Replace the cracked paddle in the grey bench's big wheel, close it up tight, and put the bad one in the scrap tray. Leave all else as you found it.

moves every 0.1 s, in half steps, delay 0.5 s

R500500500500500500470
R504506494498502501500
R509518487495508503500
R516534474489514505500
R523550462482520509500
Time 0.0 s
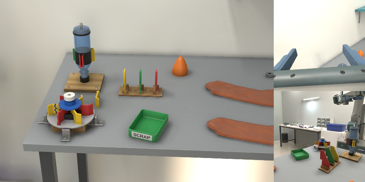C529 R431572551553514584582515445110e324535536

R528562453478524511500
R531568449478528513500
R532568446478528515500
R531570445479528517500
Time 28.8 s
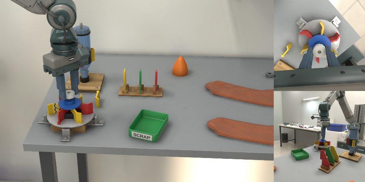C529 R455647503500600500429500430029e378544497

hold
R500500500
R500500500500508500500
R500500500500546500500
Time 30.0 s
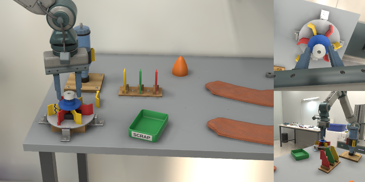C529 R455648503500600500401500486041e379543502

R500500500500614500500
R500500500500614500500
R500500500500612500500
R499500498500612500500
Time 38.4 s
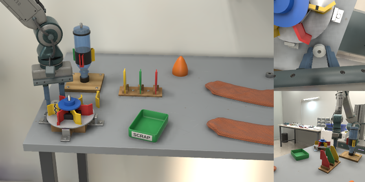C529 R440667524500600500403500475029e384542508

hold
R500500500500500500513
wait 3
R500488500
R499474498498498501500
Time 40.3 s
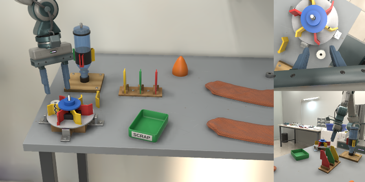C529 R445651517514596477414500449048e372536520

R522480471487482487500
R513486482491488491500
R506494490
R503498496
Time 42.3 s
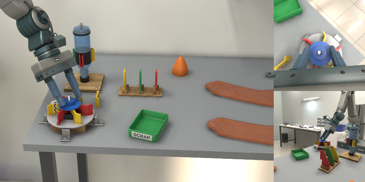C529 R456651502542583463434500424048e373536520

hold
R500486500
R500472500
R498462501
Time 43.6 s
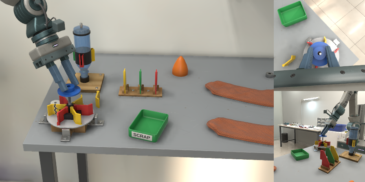C529 R457639502545583466439500421029e364533526

R564528531500462500500e556532437
R563528529500462500500
R564528531500462500500
R562530530502462499500
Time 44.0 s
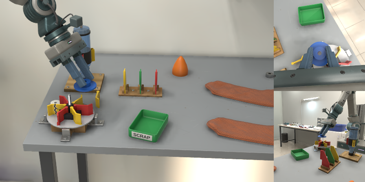C529 R469640508552583478462500408029e370535520

R553540525502460499500
R542552522499462498500
R528558515499466498500
R514554511500470500500
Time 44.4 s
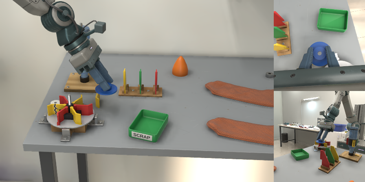C529 R483646515555583494489500401029e382542507

R504542503502478499500
R501532502500486500500
R498522501
R498516501500498500500
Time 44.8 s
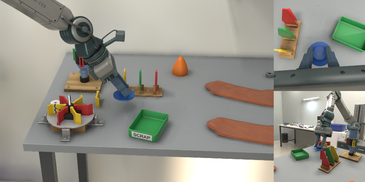C529 R494654521555583510518500402029e394554492

R498510501
hold
hold
R500500500500500500500
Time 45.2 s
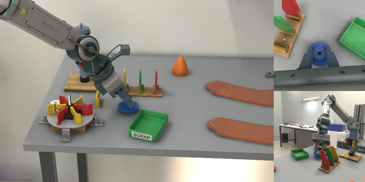C529 R496663522553583519533500406029e399564482

hold
hold
hold
R500500500500500500513
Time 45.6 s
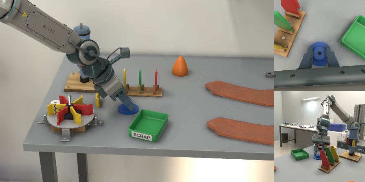C529 R496666522553582520535500406029e399565482

hold
hold
hold
hold
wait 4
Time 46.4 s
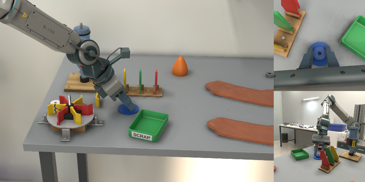C529 R496666522553582520535500406029e399565482

hold
R500488500499500503500
R497474499499502503500
R488458495499506503500
R478444491498510505500
R451440482497514508500
R426446472496518511480
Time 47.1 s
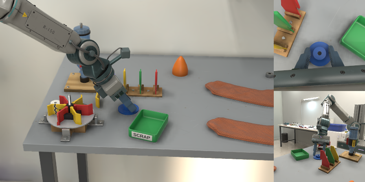C529 R496666522553582520535500406042e399565482

R411452468496520511500
R405458466497518513500
R404462465499518512500
R404462465499520512500e406470504
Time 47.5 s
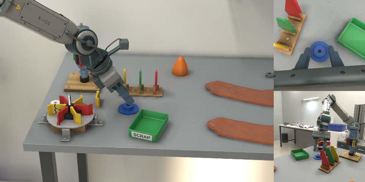C529 R494657521552584517531500405042e394561482

R403462466500520513500e403484490
R404468465500518513500e407492488
R415494468499516512500e428490500
R430522476500516509500
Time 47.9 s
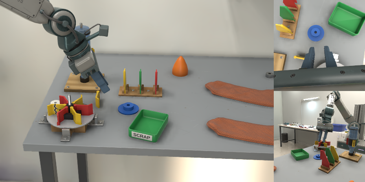C529 R476647515547588508518499402022e377549486

R459536485502514508500
R483536493501508506500
R497524499
hold
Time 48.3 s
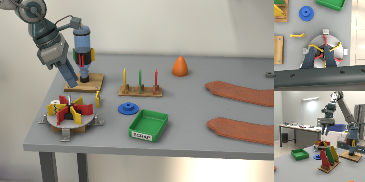C529 R458640508541591502506500400022e357544487

hold
hold
R502510499
R500522500
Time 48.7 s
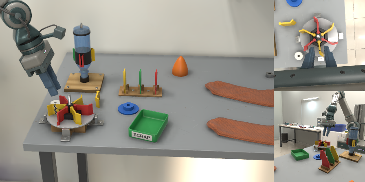C529 R446645503534594498495500400022e353543488

R501532502
R503534501
R503530501
R500524500
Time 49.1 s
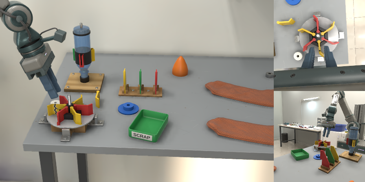C529 R446646504534594498495500400022e354543489

R498514501
hold
hold
hold
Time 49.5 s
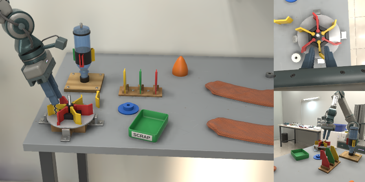C529 R446651504534594498495500400022e358543489

R500500500500500500478
hold
hold
hold
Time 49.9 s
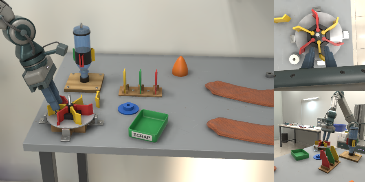C529 R446655504534594498495500400022e361543489

hold
hold
R502486499
R502472499
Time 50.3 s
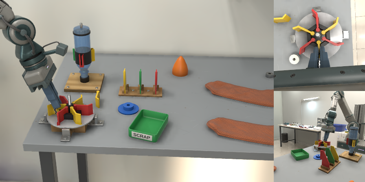C529 R446655504534594498495500400003e361543489

R500464500
R500460500
R500454500500504500500
R506448499500510500500
R524440495500516500500
R548438489500520500500
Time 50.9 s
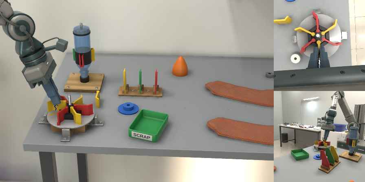C529 R446652504534594498495500400003e359543489

R577464484500524500500e556506501
R596496482500526500500e591518491
R606518479500526500500
R605522477499524498500
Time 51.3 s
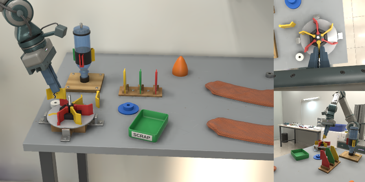C529 R447641504534594497490500400002e353542490

R605524477499524498500
R605524477499526498500
R605524477499526498500
R603526478499526498500
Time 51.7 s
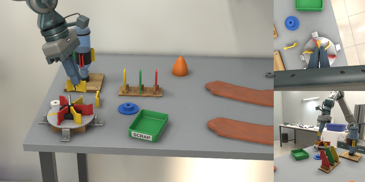C529 R464636500532594491473500404002e364543490

R595530480499526498500
R583534483499522498500e580562505
R556536488499516498500
R529534490499512498500
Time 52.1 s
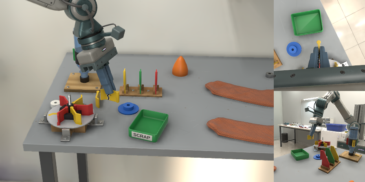C529 R487640496530594485456500410002e385552487

R511520495
hold
hold
hold
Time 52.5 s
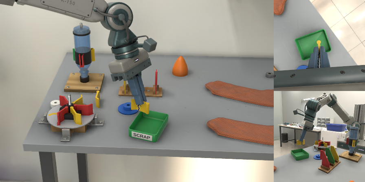C529 R506647492527594480441500419002e405565488

R500512500
R500526500
R500536500
R498538501
R500532500
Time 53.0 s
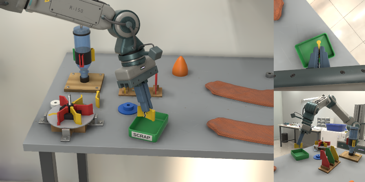C529 R508651491527594479438500421002e409569489

R500522500
R500516500
R501514502
R501510502
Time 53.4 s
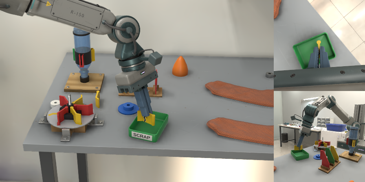C529 R508655491527594479438500421002e410570488

hold
hold
hold
hold
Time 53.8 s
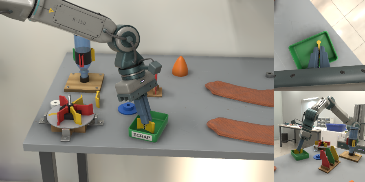C529 R508661491527594479438500421002e411572488

R500502500
R500506500
R500510500
R500500500
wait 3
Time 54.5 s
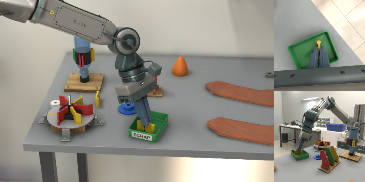C529 R508662492527594479438500421002e412572488

hold
hold
R500500500500500500519
hold
hold
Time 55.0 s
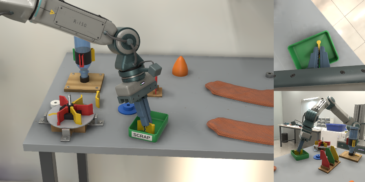C529 R508662492527594479438500421002e412572488

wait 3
R499486498
R499472498501500502500
R496462502502506504500
R495462507502514504500
R482462518504524504500
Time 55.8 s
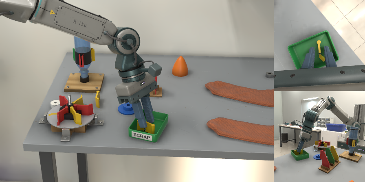C529 R508662492527594479438500421021e412572488

R468466529508530507500
R458480541509534509500
R452496548511534508518
R451506551510534506500
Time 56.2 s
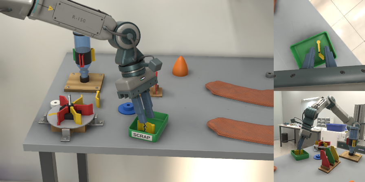C529 R508657491525594479437500422021e411571489

R449506550510534506500
R450506552512536505500
R451506551512536505500
R451506551512534505500e487484506
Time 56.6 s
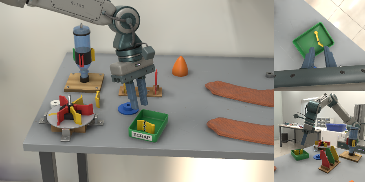C529 R503651496518596479425500434021e409566493

R452508553513534505500
R451506551513534503500
R454506552513534503500
R455506549512532501500
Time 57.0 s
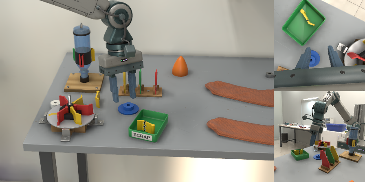C529 R491652508508598484409500459039e407561497

R460506545512530501500
R469504533509522500500
R480502523507516501500
R490500512
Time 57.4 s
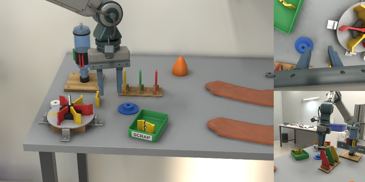C529 R480653519501600491401500484039e403557499

R497500504
hold
hold
R498512501
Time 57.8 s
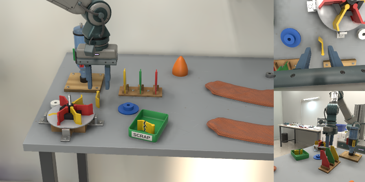C529 R472654528500600498400500505039e400553502

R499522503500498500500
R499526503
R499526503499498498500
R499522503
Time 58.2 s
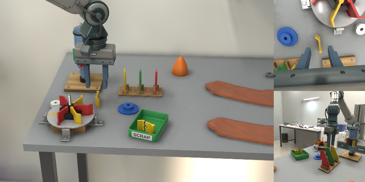C529 R471654529499600500400499509039e399552502

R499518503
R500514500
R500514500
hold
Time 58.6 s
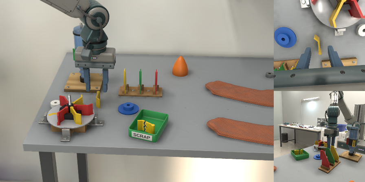C529 R471657530499600500400499508039e401554502

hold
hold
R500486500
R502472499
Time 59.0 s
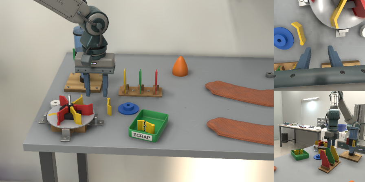C529 R470662530500600500400500507039e402555502

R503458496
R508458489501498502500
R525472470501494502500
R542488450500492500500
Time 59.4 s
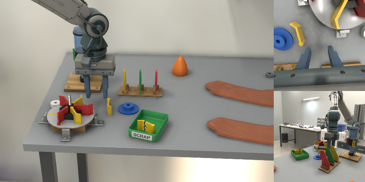C529 R470663530500600500400500507039e403555502

R541500448
R527502464500496500500
R514502484
hold
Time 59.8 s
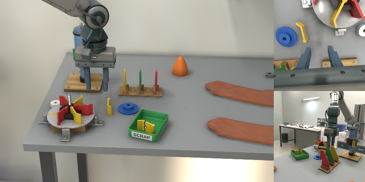C529 R471656529500600500400500506039e400553502

hold
hold
R500510500
R500520500
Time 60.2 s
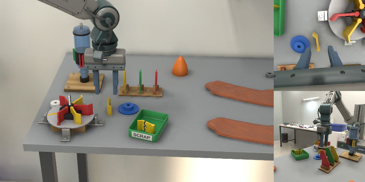C529 R479654520500600500400500502039e403557498

R500530500
R500532500e511516490
R500530500500498500500
R500524500
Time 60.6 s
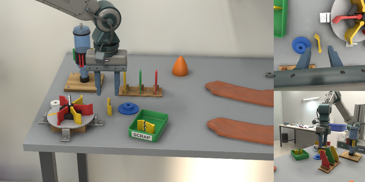C529 R480655519500600500400500502039e403558497

hold
R500504500
hold
hold
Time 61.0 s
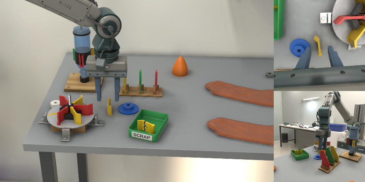C529 R480660520500600500400500502039e405560496

R500500500500500500460
hold
hold
hold
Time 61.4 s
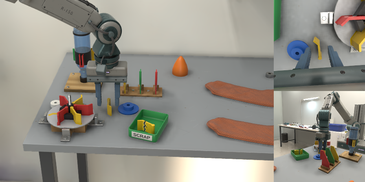C529 R480663520500600500400500501039e406561496

hold
hold
R500486500500504500500
R500472500500508500500
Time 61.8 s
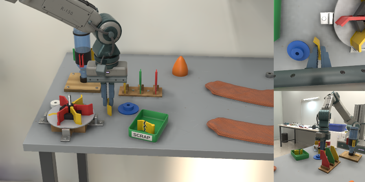C529 R480663519500600500400500501003e406561496

R497462499500518500500
R495458498500526500500
R491452495500532500500
R486450494500536500500
R475452490500538500500
